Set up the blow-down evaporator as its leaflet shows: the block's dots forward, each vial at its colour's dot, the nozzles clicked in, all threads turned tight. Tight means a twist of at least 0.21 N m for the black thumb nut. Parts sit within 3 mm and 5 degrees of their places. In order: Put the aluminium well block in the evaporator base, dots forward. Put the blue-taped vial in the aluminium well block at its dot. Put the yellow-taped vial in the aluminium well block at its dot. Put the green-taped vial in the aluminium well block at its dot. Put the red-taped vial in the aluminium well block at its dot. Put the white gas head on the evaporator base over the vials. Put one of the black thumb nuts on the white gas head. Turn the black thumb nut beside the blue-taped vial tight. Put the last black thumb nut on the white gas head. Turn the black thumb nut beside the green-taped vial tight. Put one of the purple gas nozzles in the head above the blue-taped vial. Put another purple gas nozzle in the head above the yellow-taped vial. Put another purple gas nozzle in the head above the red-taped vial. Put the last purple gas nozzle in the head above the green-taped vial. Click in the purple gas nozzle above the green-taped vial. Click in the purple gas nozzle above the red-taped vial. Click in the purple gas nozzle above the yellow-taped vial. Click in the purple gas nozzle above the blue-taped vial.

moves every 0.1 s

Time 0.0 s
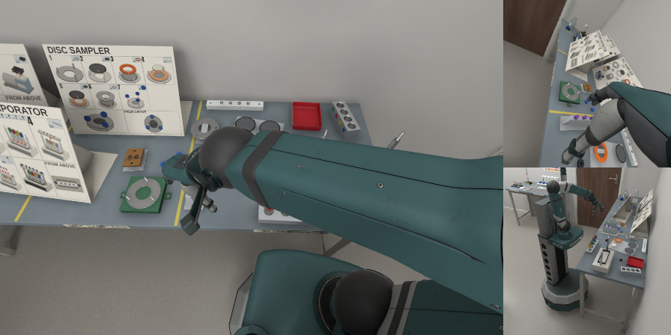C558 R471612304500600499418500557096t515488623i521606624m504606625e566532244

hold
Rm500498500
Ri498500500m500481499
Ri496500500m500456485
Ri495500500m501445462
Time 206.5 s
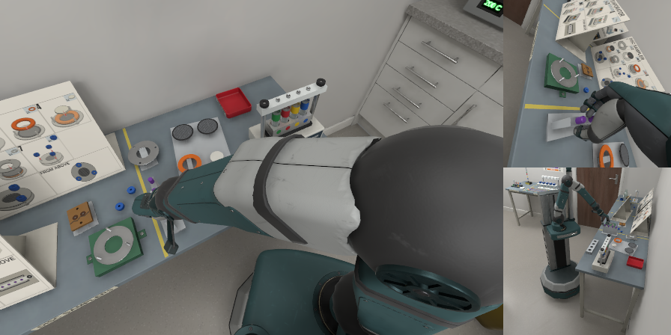C558 R445647305504598518402500521028t515525624i524568625m506568625e530535265

R500502500
hold
Rt500506500i500495500m500495500
hold
Rt500506500i500495500m500495500
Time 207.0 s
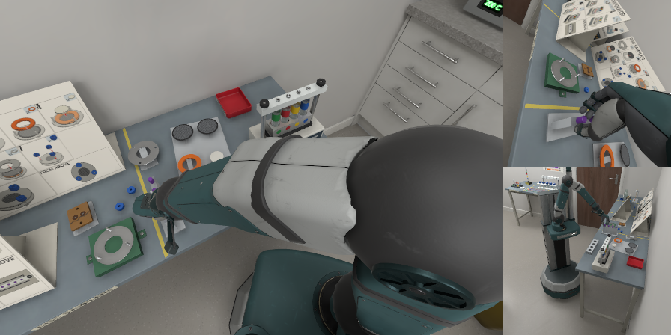C558 R445647305504598518402500521019t515530624i524564625m506564625e529535265

Rt500505500i500495500m500495500
Rt500504500i500495500m500495500
Rt500505500i500495500m500495500
Rt500505500i500495500m500495500
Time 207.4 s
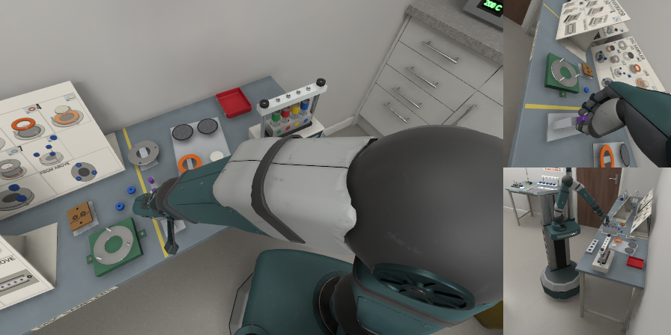C558 R445647305504598518402500521009t515535625i524559626m506558625e529535265

Rt500505500i500495500m500495500
Rt500502500i499499500m500499500
Rt501506498i499498499m500499499
Rt501510496i499497498m500497498
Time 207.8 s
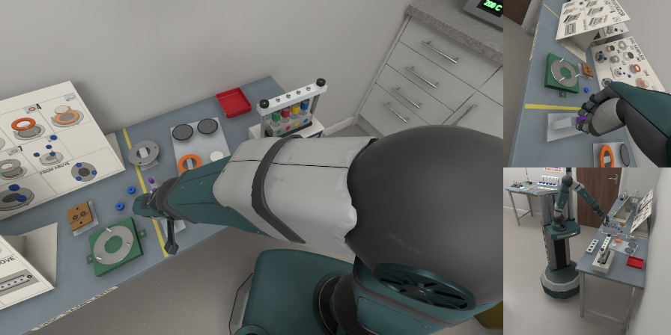C558 R445647305504598518402500521007t515536625i524558626m506557626e529535265

Ri499496498
Rt501509497i499494498m500495498
hold
hold
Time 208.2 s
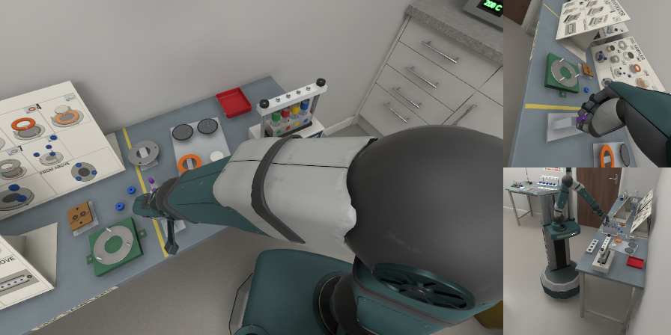C558 R445647305504598518402500521005t515536624i524557625m506556625e529535265

hold
hold
hold
R499500500
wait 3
R501490500
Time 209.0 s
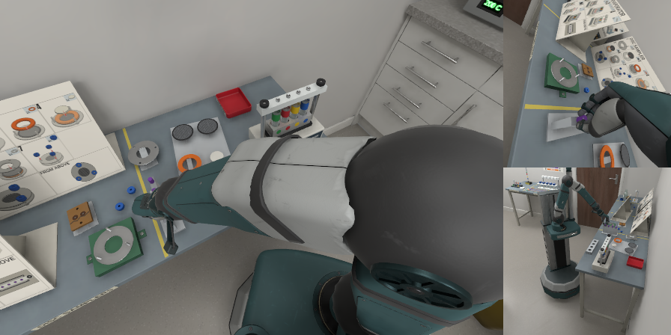C558 R444647305504598518402500521005t515536624i524557625m506556625e529535265

R501479500
R501470500
R500467500
R500466501
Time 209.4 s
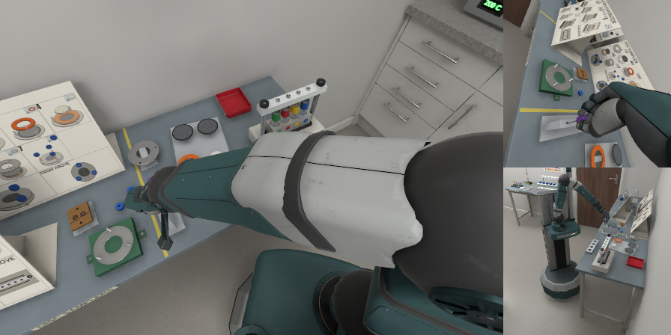C558 R444636305504598518402500521005t515536624i524557625m506556625e536533261

R501465502
R505465511500503500500
R511466523500506500500
R518472534500509500500
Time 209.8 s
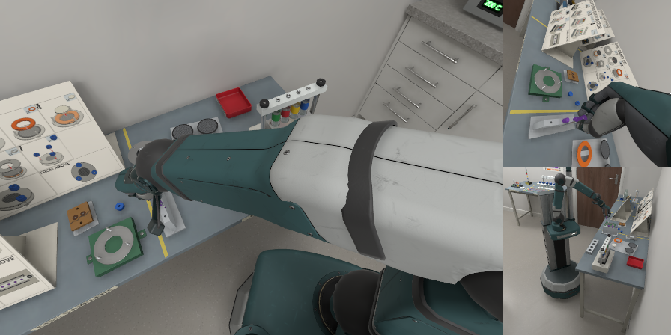C558 R446622310505598518403500525005t515536624i524557625m506556625e543531259

R524479542500511500500
R528482546500512500500
R530482546500513500500
R533482544500513500500
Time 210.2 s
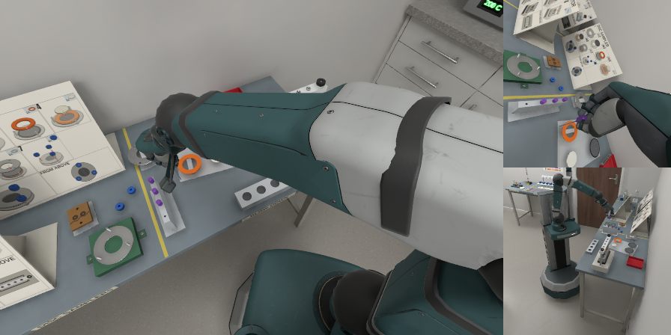C558 R457613327507598517409500542005t515536624i524557625m506556625e546531258

R536483543500512499500
R538483542500512499500
R539483541500513500500
R541482539501513500500
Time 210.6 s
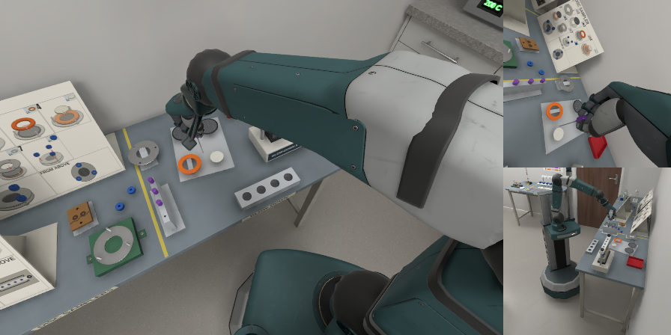C558 R471606344511598514418500558005t515536624i524557625m506556625e548531258

R543482536501512500500
R545482534500512499500
R546482533500513499500
R548483531500513500500
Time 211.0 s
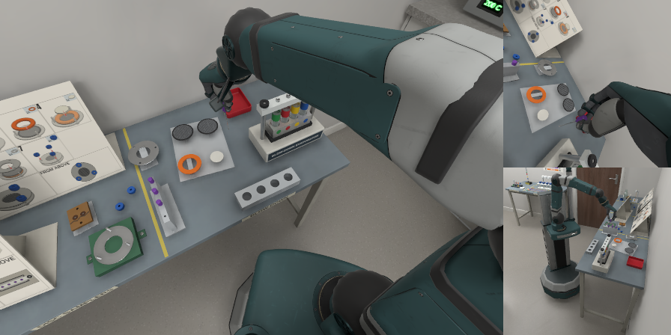C558 R489598358513598512430501571005t515536624i524557625m506556625e550531258

R549483528501513500500
R550483526501512500500
R551485526500512499500
R551488528500512499500
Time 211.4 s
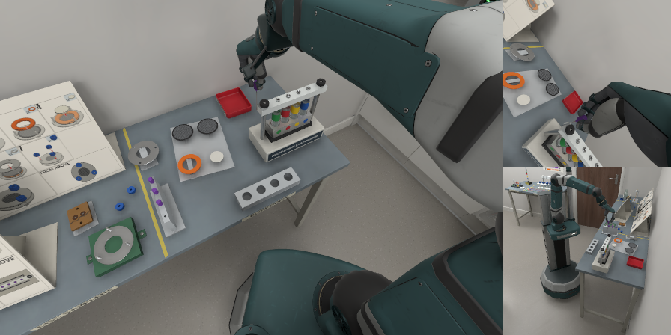C558 R508591368515598510444500583005t515536624i524557625m506556625e551531259

R551492529500512499500
R550497531500512500500
R549502533500512500500
R548506535501511500500
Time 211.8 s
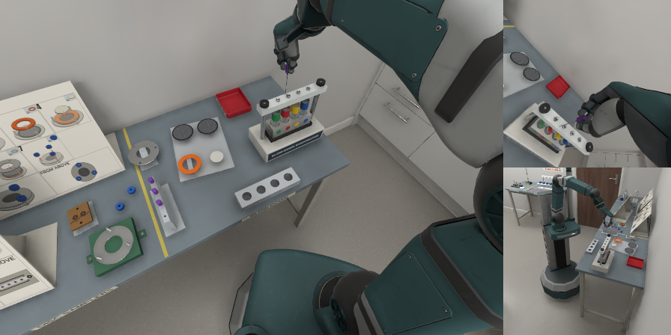C558 R527589381517598507459501591005t515536624i524557625m506556625e550532265

R547509535501510499500
R542510530500509499500
R535509525500507500500
R525506517501505500500
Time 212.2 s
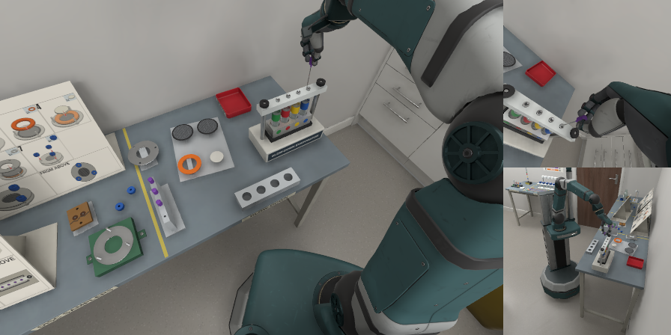C558 R544593393517598504471501596005t515536624i524557625m506556625e551534276

R515503509
R507502503
R503501501
R502500500500500500500
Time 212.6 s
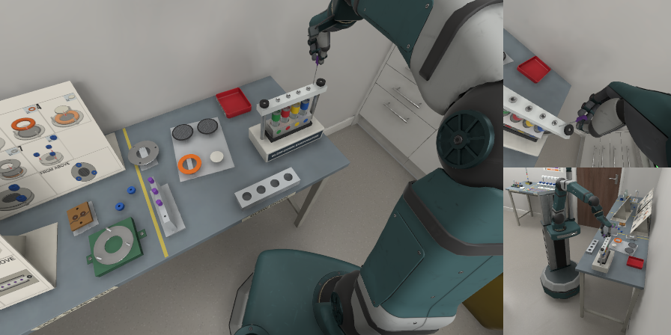C558 R548594396518598504473500596005t515536624i524557625m506556625e552534278

hold
hold
R500500500
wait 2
R497503500502502502500
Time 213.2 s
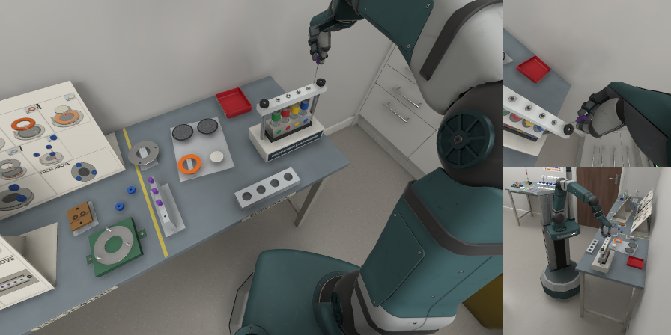C558 R548594396518598505474500597005t515536624i524557625m506556625e552534278

R494506500503503503500
R495508500502503503500
R497509500
R499509500
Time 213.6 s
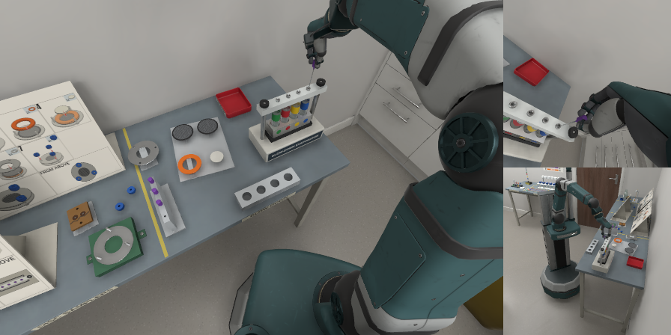C558 R546597396514599506477497597005t515536624i524557625m506556625e552534277

R499508500501500500500
R500505500
R500502500
hold
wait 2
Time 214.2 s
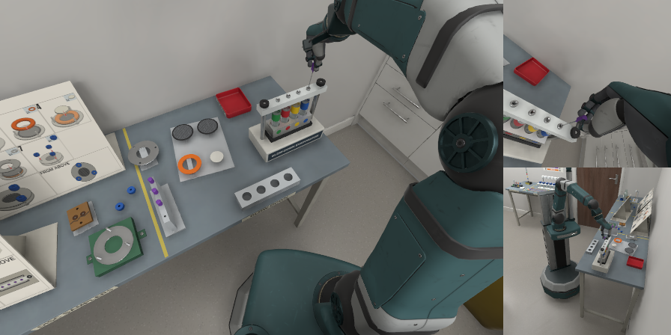C558 R546599396514599507477496597005t515536624i524557625m506556625e552534277

R500505500
R500512500
R500518500
R500520500
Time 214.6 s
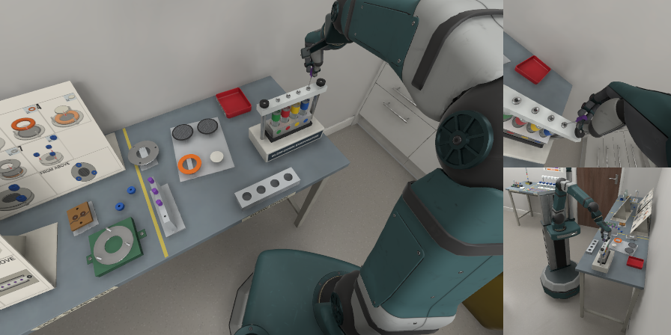C558 R546604396514599507477496597005t515536624i524557625m506556625e552534278

R500521500
R500521500
R500520500
R500516500
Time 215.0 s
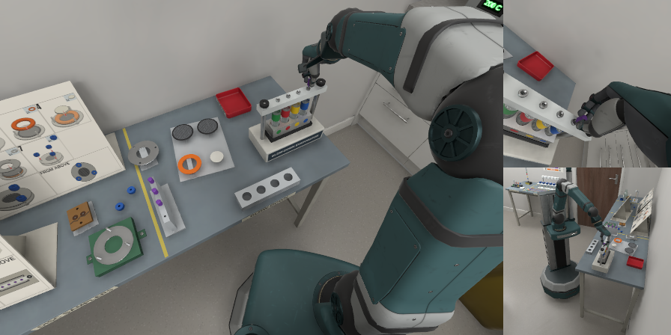C558 R546613396514599507477496597005t515536624i524557625m506556625e552535280

R500509499
R500503500
hold
hold
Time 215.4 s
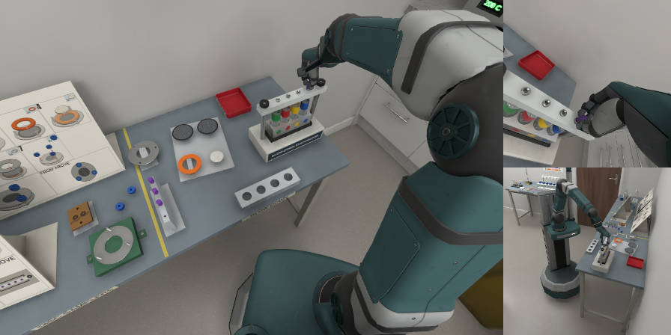C558 R546614396514599507477496597005t515536624i524557625m506556625e552535281

Rt502507498i499497499
Rt501502500i500499500m500499500
Rt500499500i500501500m500501500
Rt500497500i500503500m500503500
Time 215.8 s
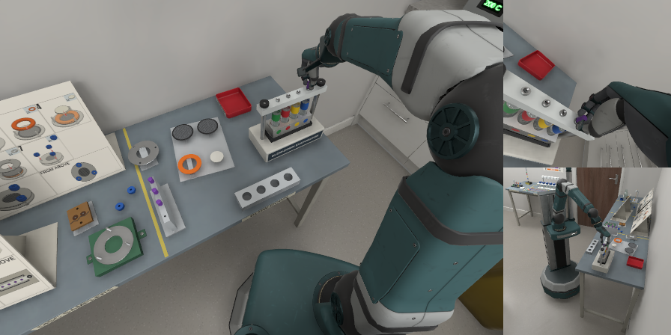C558 R546614396514599507477496597007t515535625i524558626m506556625e552535281

Rt500495500i500505500m500506500
Rt500490500i500511500m500512500
Rt500493500i500508500m500509500
hold
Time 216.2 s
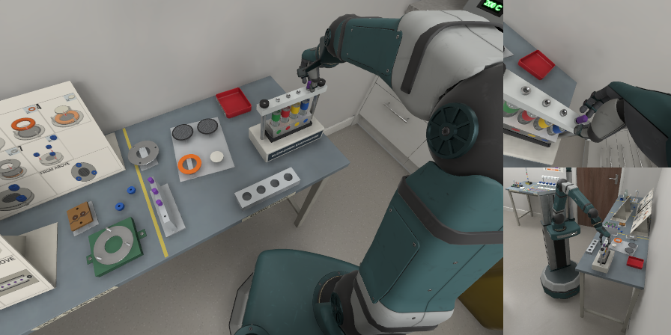C558 R546615396514599507477496597026t515526625i524567625m506567625e552535281

hold
hold
R500498500
R500491500
R499482499m500501500
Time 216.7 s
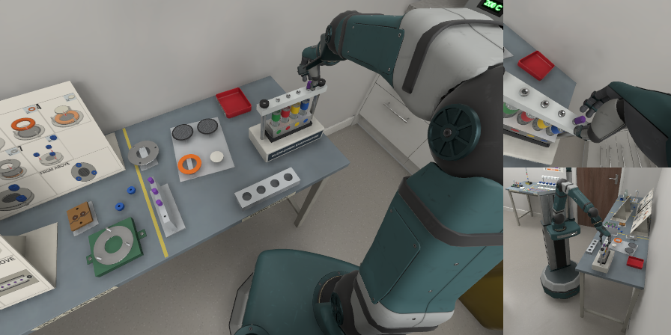C558 R546612396514599507477496597027t515526625i524568625m506567625e552535280

R495474496500498500500
R487472492500497500500
R474478483500494500500
R461489474499491499500
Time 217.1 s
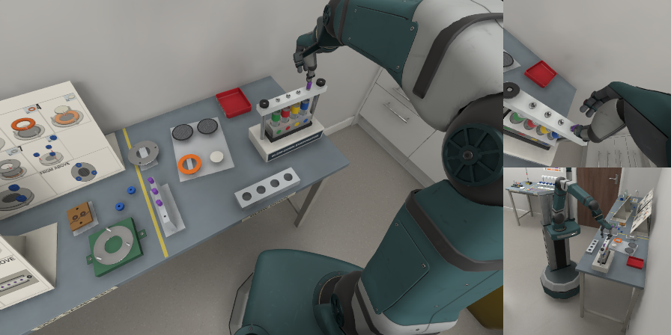C558 R538602390514599508471496596027t515526625i524568625m506568625e551533274

R455496469499489499500
R453499468499489500500
R452502469499488500500
R450506470499488500500
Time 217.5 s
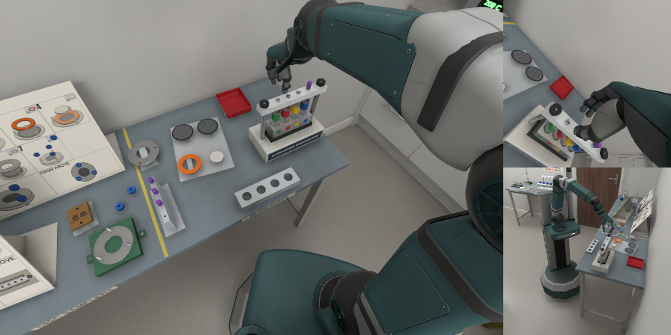C558 R519602378514598510455497589027t515526625i524568625m506568625e550532265

R449512474499488500500
R449516477500487500500
R449519478500487500500
R449520477499488500500
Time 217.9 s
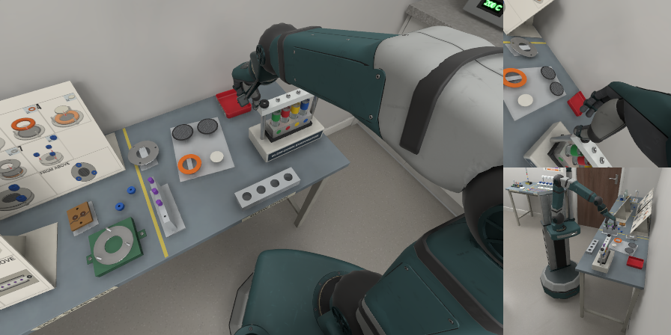C558 R499609368513598512440498580027t515526625i524568625m506568625e548531263

R450521476499488500500
R450521474500487500500
R452521472500487500500
R453521469500488500500
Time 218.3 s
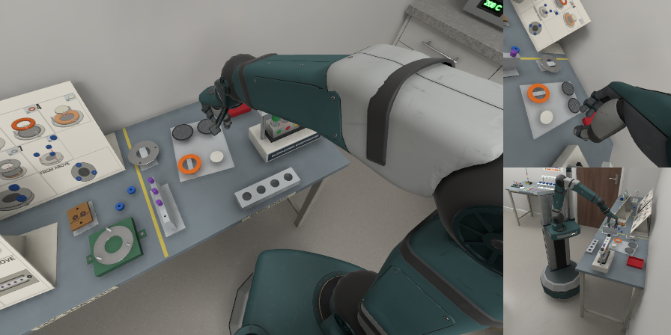C558 R480617358511598514426499567027t515526625i524568625m506568625e545532266

R455520467499488500500
R456520466500488500500
R458521464500488500500
R459521462500488500500
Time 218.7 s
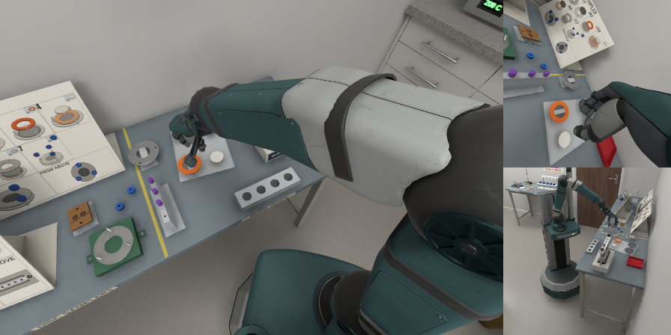C558 R463626344509598516415499553027t515526625i524568625m506568625e540533267

R461520460500488500500
R462520458500488500500
R464520457500488500500
R467520457500488500500
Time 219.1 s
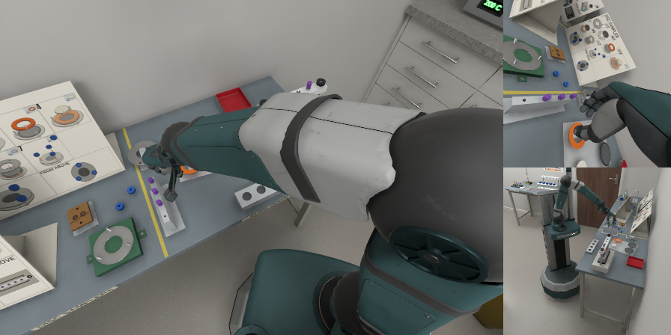C558 R448634327507598518407500537027t515526625i524568625m506568625e534534267

R472518460500489500500
R478515465500491500500
R485510475500494500500
R491506485499497500500
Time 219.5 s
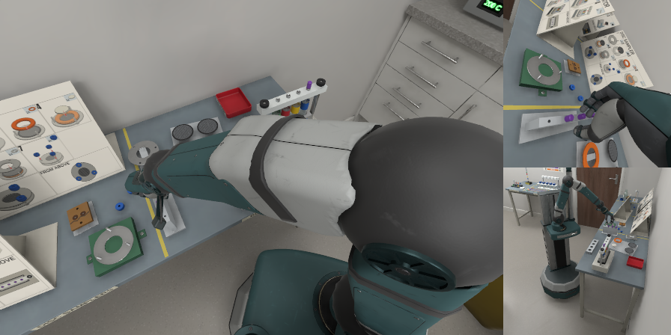C558 R441639315505598518404500526027t515526625i524568625m506568625e529535267

R495502492
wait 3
R500500500
hold
hold
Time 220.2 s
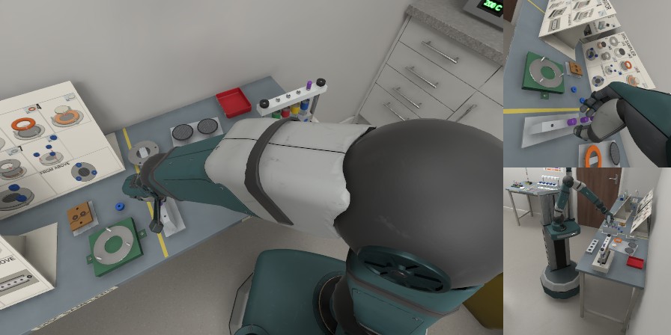C558 R440640314505598518403500526027t515526625i524568625m506568625e528535267

R500508500
R499515501
R499519501
R500517500
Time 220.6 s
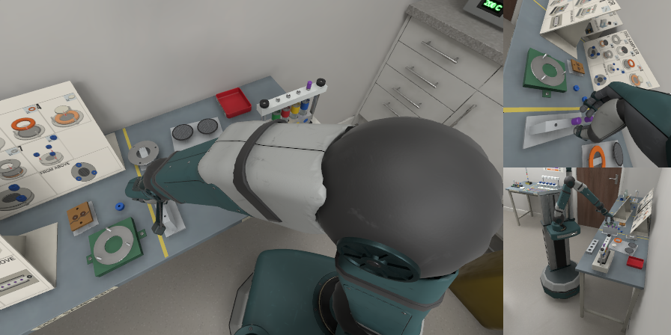C558 R439645314505598518403500526027t515526625i524568625m506568625e526537268

R501510499
hold
R500500500
Rt500506500i499495500m500495500
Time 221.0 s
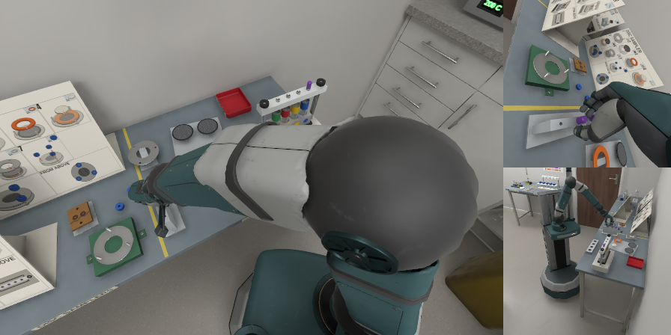C558 R439648314505598518403500526027t515526625i524567625m506568625e524537269

hold
Rt500506500i500494500m500495500
Rt500505500i500495500m500495500
Rt500505500i500495500m500495500
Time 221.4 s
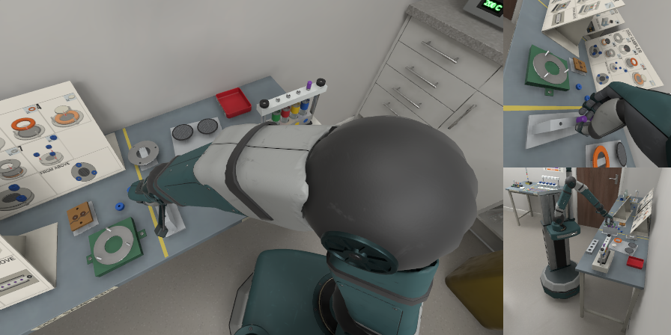C558 R439647314505598518403500526013t515533625i524560626m506561625e524537269

Rt500505500i500494500m500495500
Rt500506500i500494500m500495500
Rt500500499i500499500m500495500
Rm500495500
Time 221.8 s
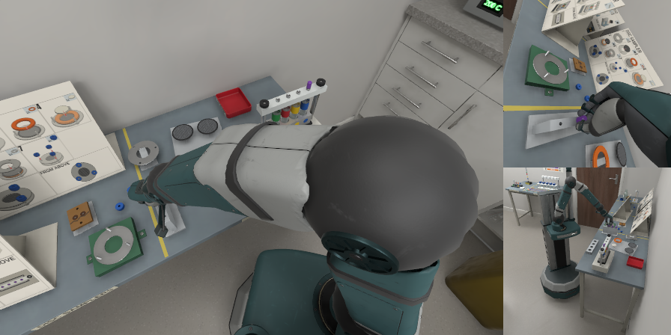C558 R439647314505598518403500526008t515534625i524557626m507556626e524537269

Rt501506498i499496498m500499499
Rt501512497i499494498m500499498
Rt501511498m500500499
Rt501509498m500498499
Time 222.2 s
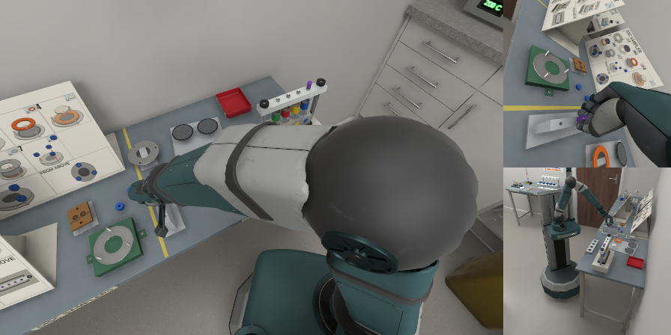C558 R439647314505598518403500526006t514536625i524557626m507557625e524537269

hold
hold
R500490500
R500480500m499497499
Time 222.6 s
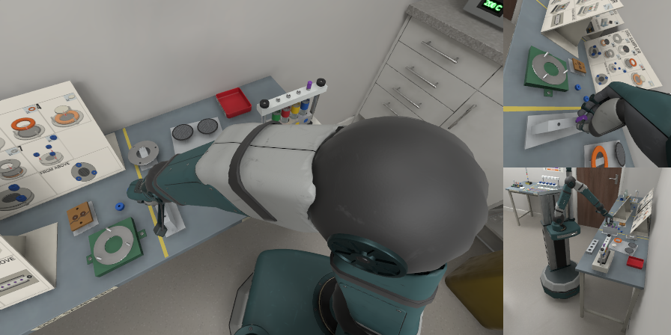C558 R439645314505598518403500526006t514536625i524557626m507557625e525537268

R501471500t502509498i499494499
R500467500
R500465500i498493498
R502465502
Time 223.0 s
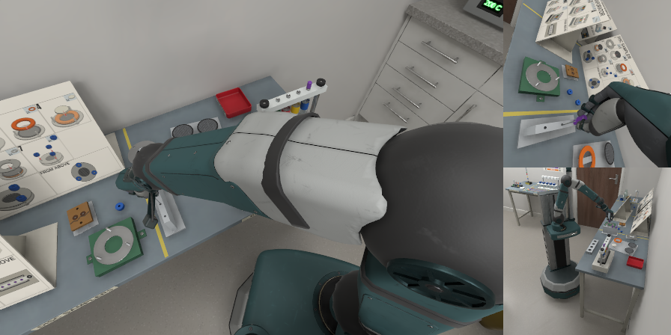C558 R439631314505598518403500526005t514537625i524557626m506556625e532534265

R507465511501502500500t502509497
R514466522500505500500
R522471533500509500500
R528478539500511500500m500497498
